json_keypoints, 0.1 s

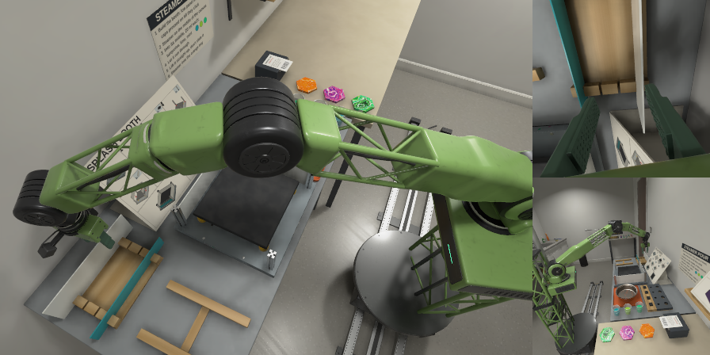R 1108 222 153, 0 0 -100, 99 -16 0, 55. Base. Camera 646 458 938, 5 -53 -84, -99 -12 2
{"arm": {"points": [1107.8, 222.0, 272.7, 1070.6, 227.5, 152.7, 1144.7, 215.6, 152.6]}, "base": [0.0, 0.0, 0.000]}

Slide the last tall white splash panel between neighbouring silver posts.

{"arm": {"points": [1137.7, 250.4, 258.7, 1102.3, 259.8, 138.5, 1174.7, 240.2, 139.0]}, "base": [0.1, 0.1, 0.000]}
